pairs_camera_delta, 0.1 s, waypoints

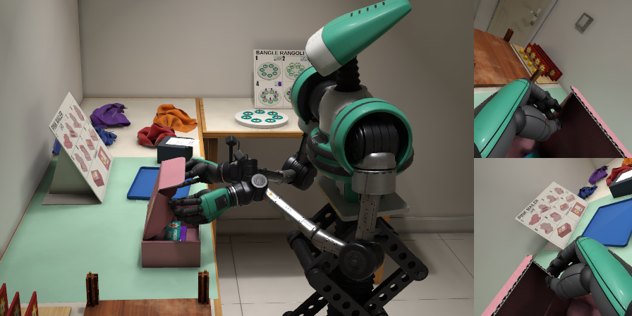R -183 54 1892, -91 33 -25, -36 -34 87, 0, tips 13 40 123, 18 55 126, 4 55 125, -13 57 120, -27 60 109. L -158 121 1721, -93 11 34, 29 -32 90, 7, tips 15 -37 124, 24 -62 128, 4 -56 126, -12 -57 120, -27 -51 109. Base. Camera 1688, 3 -94 -35

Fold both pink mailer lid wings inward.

R: position x=+2 y=+7 z=-3 rotation rx=-0.2 ry=-0.1 rz=-1.0 grip=-1 thumb thumb_x=+0 thumb_y=+17 thumb_z=-7 index index_x=+2 index_y=-19 index_z=-7 middle middle_x=+0 middle_y=-12 middle_z=-6 ring ring_x=+0 ring_y=+0 ring_z=+0 little little_x=+0 little_y=+0 little_z=+0 | L: position x=+0 y=+2 z=+10 rotation rx=-0.1 ry=+2.0 rz=-0.1 grip=-7 thumb thumb_x=+0 thumb_y=-21 thumb_z=-9 index index_x=-4 index_y=+27 index_z=-11 middle middle_x=+1 middle_y=+4 middle_z=-3 ring ring_x=+0 ring_y=+1 ring_z=+0 little little_x=+0 little_y=+0 little_z=+0 | base forward=+0 left=+0 turn_left=+0.0
